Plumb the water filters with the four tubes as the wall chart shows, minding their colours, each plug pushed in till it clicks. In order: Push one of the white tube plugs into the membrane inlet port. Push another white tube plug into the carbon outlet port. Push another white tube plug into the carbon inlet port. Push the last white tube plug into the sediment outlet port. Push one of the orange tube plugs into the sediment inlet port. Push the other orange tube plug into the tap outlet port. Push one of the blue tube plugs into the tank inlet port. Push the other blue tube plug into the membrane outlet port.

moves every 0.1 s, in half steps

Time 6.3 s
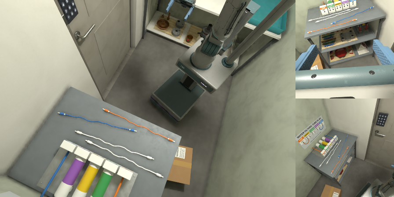C568 R554658443450538422418507557110e609591418

hold
B504500497
B514500490
B528500481
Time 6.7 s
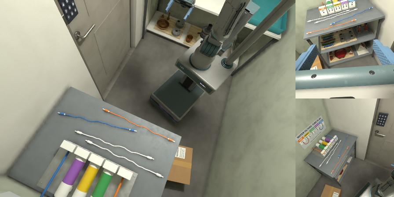C568 R553658443449538423418507557110e607591416

B541499472
B551498464
B558498460
B561498460
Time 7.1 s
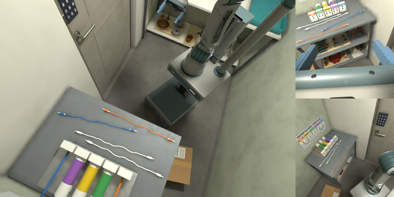C568 R537658434441538429425507566110e591591404

B561498460
B557498461
R501500503 B549498467
B538499475
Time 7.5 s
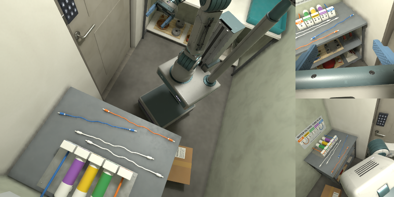C568 R521658428433538436433507574110e571591392

B526499484
B512500493
hold
hold
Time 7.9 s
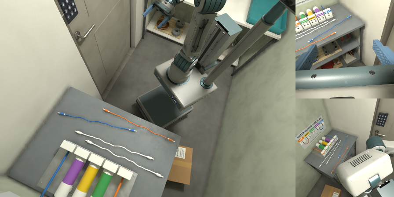C568 R517658427432538438435507576110e565591389

R500500500
hold
hold
hold
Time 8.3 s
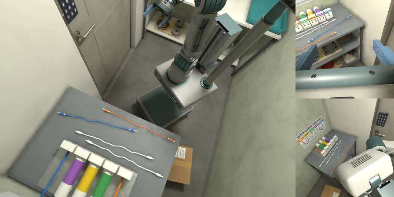C568 R518658427432538437435507575110e565591389

R486518474510488483500
R470538446521476464500
R456550424531468453500
R452552418534466450494e425528392
